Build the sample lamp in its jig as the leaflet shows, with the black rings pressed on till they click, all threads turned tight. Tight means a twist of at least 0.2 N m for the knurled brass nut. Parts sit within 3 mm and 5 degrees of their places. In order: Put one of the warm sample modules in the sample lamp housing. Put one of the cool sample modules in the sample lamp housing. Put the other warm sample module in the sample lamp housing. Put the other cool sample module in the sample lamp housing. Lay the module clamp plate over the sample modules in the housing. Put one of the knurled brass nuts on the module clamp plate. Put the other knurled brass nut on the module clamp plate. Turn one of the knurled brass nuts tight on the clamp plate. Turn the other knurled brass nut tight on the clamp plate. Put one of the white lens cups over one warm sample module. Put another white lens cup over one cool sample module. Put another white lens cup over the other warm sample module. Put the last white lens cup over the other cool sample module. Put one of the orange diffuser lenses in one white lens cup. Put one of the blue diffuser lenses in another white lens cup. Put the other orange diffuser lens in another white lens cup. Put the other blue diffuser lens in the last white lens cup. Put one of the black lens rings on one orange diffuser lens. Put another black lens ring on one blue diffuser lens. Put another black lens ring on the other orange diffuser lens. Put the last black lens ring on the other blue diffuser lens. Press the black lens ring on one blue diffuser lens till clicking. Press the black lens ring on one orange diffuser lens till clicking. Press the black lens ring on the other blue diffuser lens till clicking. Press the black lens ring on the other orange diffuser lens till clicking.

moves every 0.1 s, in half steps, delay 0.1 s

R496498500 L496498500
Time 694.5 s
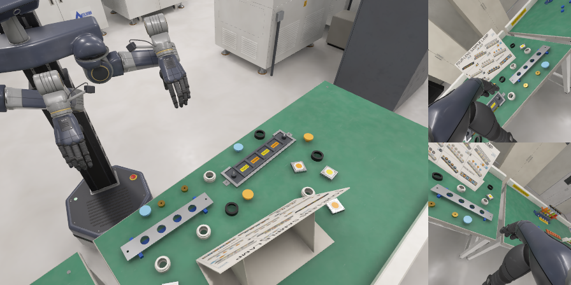C546 R387668403499600500545500411096t515488623i521606624m504606625r487607622l472604602e348669475 L456650454500600500455500589096t515512623i521394624m504394625r487393622l472396602e441652533

hold
R498500502 L498498502i501500500r500511501l500502501
R498500502 Li502500500m501500500r500542494l502524507
Li502500500m502500500r502563467l506554496
Lr503550448l507561468
Lr502523457l505538455
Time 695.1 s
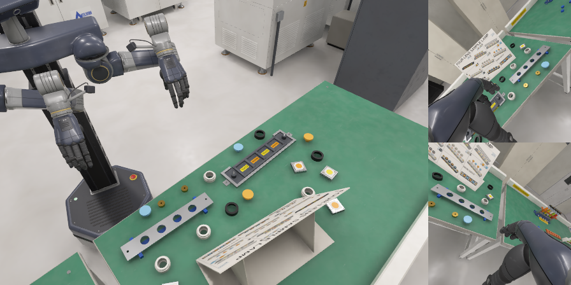C546 R387668403499600500545500411096t515488623i521606624m504606625r487607622l472604602e348669475 L456650455500600500455500589096t515512623i523394624m505394625r488450602l476438605e441652533

Ll501510466
Ll500499484
Lr500500498
Lr500499496l501500497
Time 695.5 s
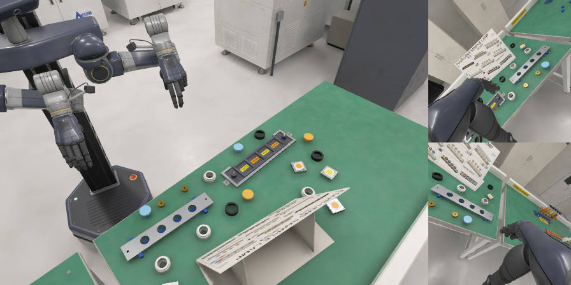C546 R387668403499600500545500411096t515488623i521606624m504606625r487607622l472604602e348669475 L456650455500600500455500589096t515512623i523394624m506394625r490461570l478461562e441652533

Ri501500500r500489501l500498501
Ri502500500m501500500r500458494l502476507 Lr500500498l500500499
Ri502500500m502500500r502437467l506446496 Lr500500499
Rm502500500r503450448l507439468
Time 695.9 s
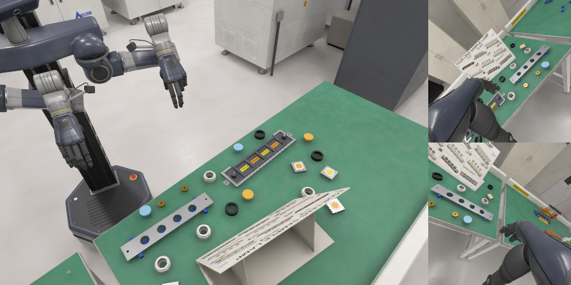C546 R387668403499600500545500411096t515488623i523605624m504606625r487576620l473589608e348669475 L456650455500600500455500589096t515512623i523394624m506394625r490460567l479461560e441652533

Rl505462455
Rl501489465
Rl500500486
Rr500500495l501500495
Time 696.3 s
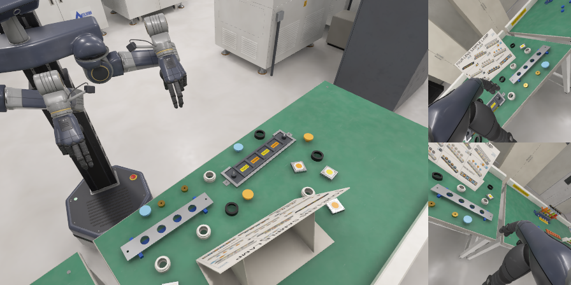C546 R387668403499600500545500411096t515488623i523606624m506606625r490540571l478538564e348669475 L456650455500600500455500589096t515512623i523394624m506394625r490460566l478461560e441652533

R496494500l501501496 L496494500
R496484500r500501497l500501497e500486500 L496484500e500488500
R498472502e498472500 L496472500e498474500
R498460502e498460502 L496460502e498462502
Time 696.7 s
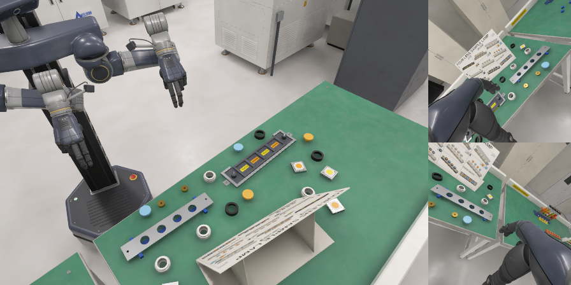C546 R387665403499600500545500411096t515488623i523606624m506606625r490540566l479539560e348665475 L456647454500600500455500589096t515512623i523394624m506394625r490460566l478461560e441649533

R496452500e502454500 L496450502e500454500
R496446500e504450498 L498444502e504450498
R498448500e504452498 L498448500e502454498
R498454502e502458500 L496456500e500458500
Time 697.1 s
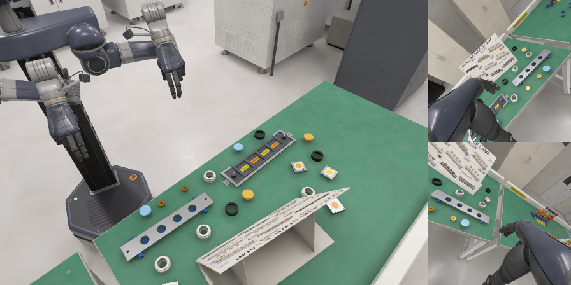C546 R387654403499600500545500411096t515488623i523606624m506606625r490541566l479539559e349655475 L456636455500600500455500589096t515512623i523394624m506394625r490460566l478461560e441638533

R496462502e500464500 L496462500e500464500
R496466502e498466500 L496464502e500468500
R498462500e500462500 L496460502e500464500
R498460500e500460500 L496460500e500464500
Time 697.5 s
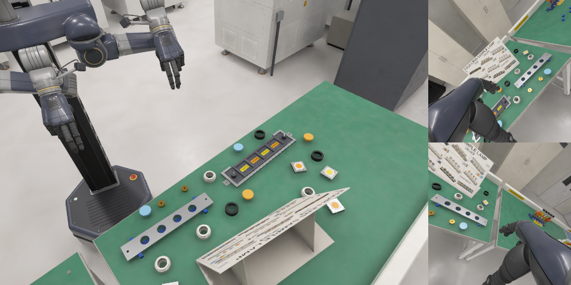C546 R387646403499600500545501411096t515488623i523606624m506606625r490541566l479539559e349646475 L456628455500600500455500589096t515512623i523394624m506394625r490460566l478461560e441630533

R496460500e500460500 L498460500e500462500
R496460502e500462500 L496460500e500462500
R496462502e500464500 L496462502e500466500
R498466500e498466500 L496466502e498468502
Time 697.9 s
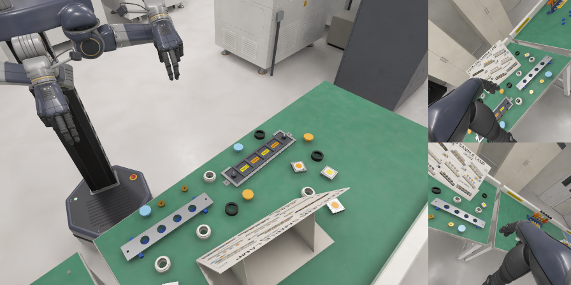C546 R387637403499600500545501411096t515488623i523606624m506606625r490541566l479539559e349638475 L456619454500600500455500589096t515512623i523394624m506394625r490460566l478461560e441621532

R498474500e494472502 L496474500e496474504
L498486500
L498496502
hold
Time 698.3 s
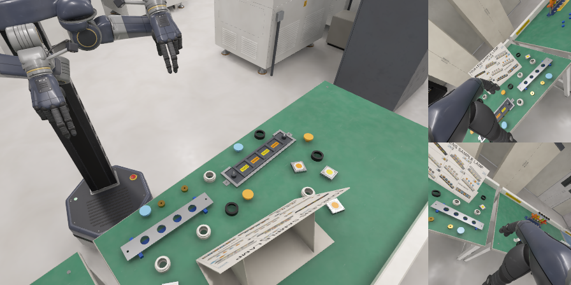C546 R387633403499600500545500411096t515488623i523606624m506606625r490541566l479539559e348634475 L456615454500600500455500590096t515512623i523394624m506394625r490460566l478461560e441618533

hold
hold
hold
B500502500
B502506500
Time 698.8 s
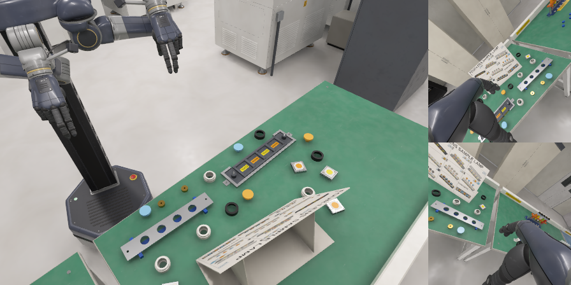C546 R387633403499600500545500411096t515488623i523606624m506606625r490541566l479539559e348634475 L456615454500600500455500589096t515512623i523394624m506394625r490460566l478461560e441618533

R498498502 B503511499
B504517499
B505522499
B507526498
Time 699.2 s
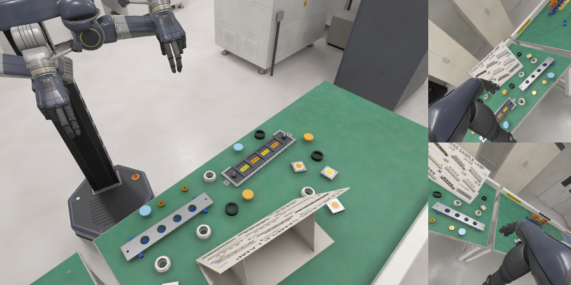C546 R393633404500600500545501410096t515488623i523606624m506606625r490541566l479539559e355634477 L462615455500600500456500590096t515512623i523394624m506394625r490460566l478461560e448618534

B508530498
B509535498
B510539497
B511542497
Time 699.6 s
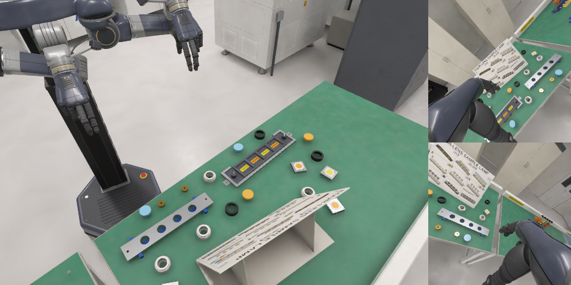C546 R407633407500600500544500410096t515488623i523606624m506606625r490541566l479539559e371634480 L476615458500600500456500590096t515512623i523394624m506394625r490460566l478461560e464618537

B512546497
B512549497
B513552497
B514554497
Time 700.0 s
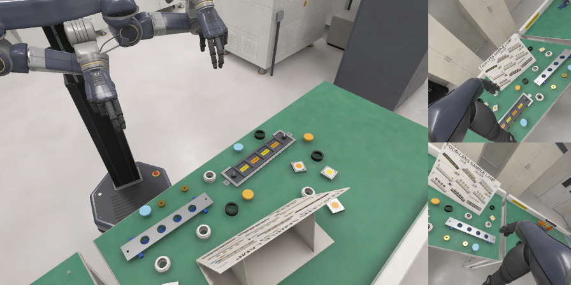C546 R427633411499600500543501410096t515488623i523606624m506606625r490541566l479539559e392634484 L497615461500600500457500590096t515512623i523394624m506394625r490460566l478461560e486618540

B514556496
B514558496
B515559496
B516559497
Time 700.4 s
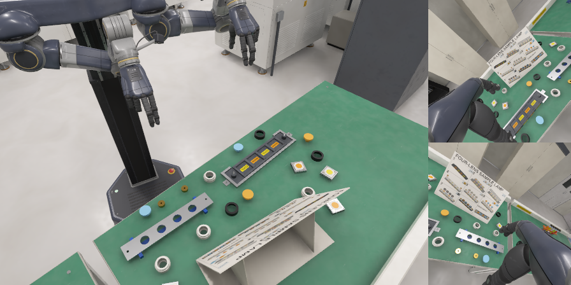C546 R452633415499600500542500409096t515488623i523606624m506606625r490541566l479539559e418634489 L522615464500600500458500591096t515512623i523394624m506394625r490460566l478461560e513618544

B515559497
B515559496
B515558496
B515557496
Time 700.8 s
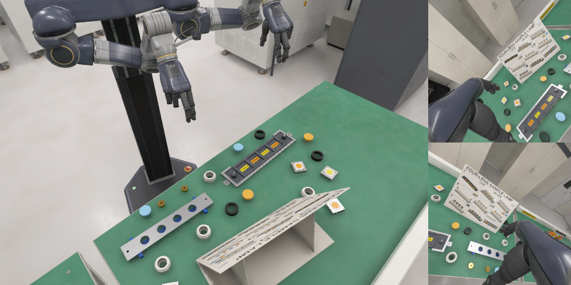C546 R478633419499600500541500409096t515488623i523606624m506606625r490541566l479539559e445634493 L549615468500600500459500591096t515512623i523394624m506394625r490460566l478461560e540618547

B514556496
B514554497
B513552497
B512549497
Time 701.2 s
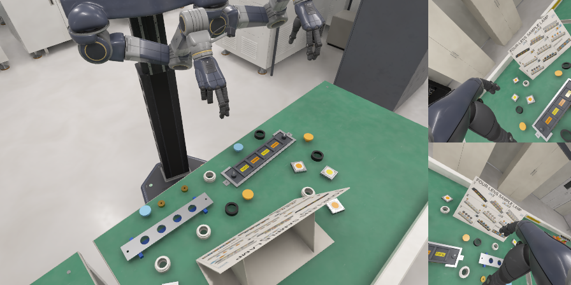C546 R502633423499600500540501408096t515488623i523606624m506606625r490541566l479539559e469634497 L573615471500600500460500592096t515512623i523394624m506394625r490460566l478461560e565618550

B512545497
B511542497
B510538498
B508534498
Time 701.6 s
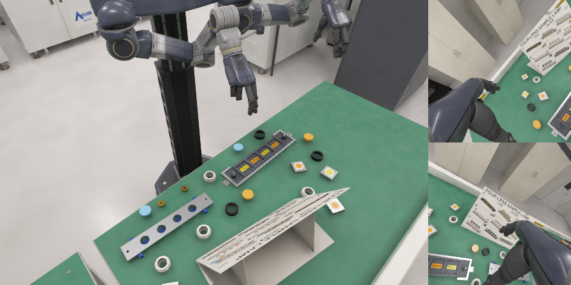C546 R521633425499600500539501408096t515488623i523606624m506606625r490541566l479539559e488634500 L593615472500600500461500592096t515512623i523394624m506394625r490460566l478461560e585617552

B507530498
B506525498
B506520499
B504516499
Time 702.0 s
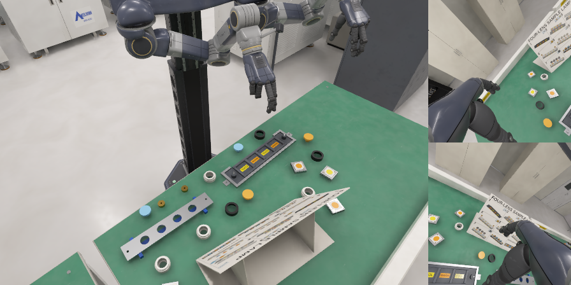C546 R534633427499600500539500408096t515488623i523606624m506606625r490541566l479539559e500634502 L606615474500600500461500592096t515512623i523394624m506394625r490460566l478461560e597617553

B503511499
B501505500
hold
hold
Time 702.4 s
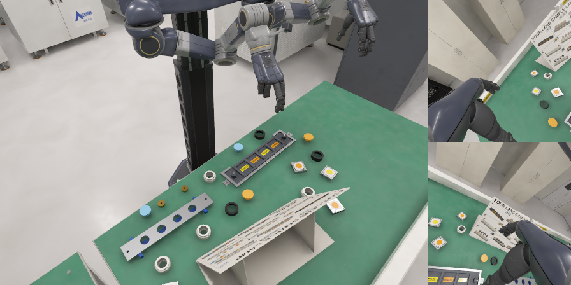C546 R538633427499600500539501408096t515488623i523606624m506606625r490541566l479539559e503634502 L610615474500600500461500592096t515512623i523394624m506394625r490460566l478461560e600617554

hold
hold
hold
hold
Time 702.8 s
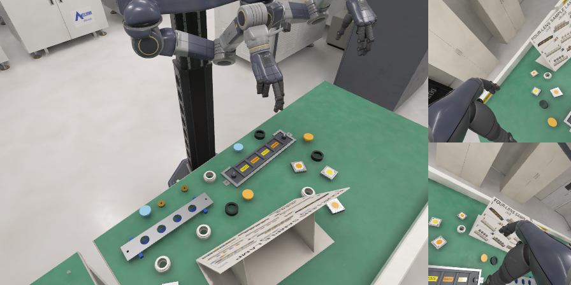C546 R537633428499600500539500408096t515488623i523606624m506606625r490541566l479539559e503634502 L609615474500600500461500592096t515512623i523394624m506394625r490460566l478461560e599618554

hold
hold
L494512488t500496501i501507501m500504500
L493530472t500488501i501515501m500512500
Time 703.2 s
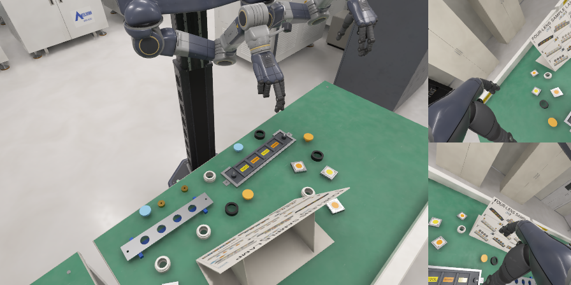C546 R537633428499600500539500408096t515488623i523606624m506606625r490541566l479539559e503634502 L609615474500600500461500592096t515512623i523395624m506394625r490460566l478461560e600618553

L493546458i500514501m500512500
L493556448t500487500i500511500m500512500
L490566440500502500500t500489500i500504500m500511500
L488572434t500494500i500504500m500505500e505534468
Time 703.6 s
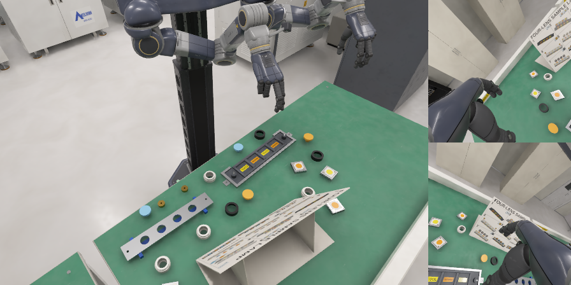C546 R538633428499600500539500408096t515488623i523606624m506606625r490541566l479539559e503634502 L609627464499600500462499592072t515497624i524412626m506409625r490460566l478461560e601625547

L488572432t500496500i500503500m500505500e503534470
L490572434t500491500i500504500r500500499l501500499e501538464
L490574434498502498500t500498500i500501500l501500500e499538462
L490574432e499534460
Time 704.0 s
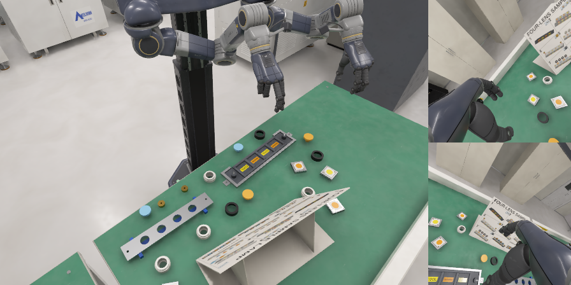C546 R537633428499600500539500408096t515488623i523606624m506606625r490541566l479539559e503634502 L607643449499600501463499593058t515489624i524416626m506415625r490460566l479461559e602632539

L490574432e499532458
L490574432t500502500
L490574432
L490574432498502500500
